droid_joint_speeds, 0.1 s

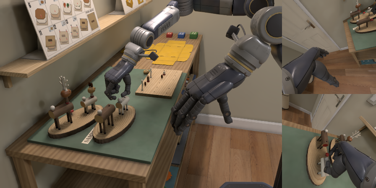R joints 18 88 -105 71 79 -35 21, 612 16 96, 6 5 -100, 76 65 8, 10, tips 17 29 106, 17 65 108, 6 43 74, -9 39 64, -22 40 58. L joints 85 57 -47 123 60 -107 19, 374 380 233, 0 0 -100, -99 -17 0, 96, tips 15 12 123, 21 -106 124, 4 -106 125, -13 -107 122, -28 -104 102. Torso joints 560. Base. Camera 475 897 565, 5 -89 -45, -100 -4 -3

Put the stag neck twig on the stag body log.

[0.02, 0.09, 0.10, 0.05, 0.07, -0.12, -0.03, 0.89, 0.000, 0.000, 0.000, 0.000, 0.000, 0.000, 0.000, 0.000, 0.000, 0.000, 0.000, 0.000, 0.000, 0.000, 0.000, -0.01, 0.01, 0.01, -0.01, 0.01, 0.00, 0.01, 0.00, 0.000, 0.000, 0.000, 0.000, 0.000, 0.000, 0.000, 0.000, 0.000, 0.000, 0.000, 0.000, 0.000, 0.000, 0.000, -0.003, 0.000, 0.000, 0.00]
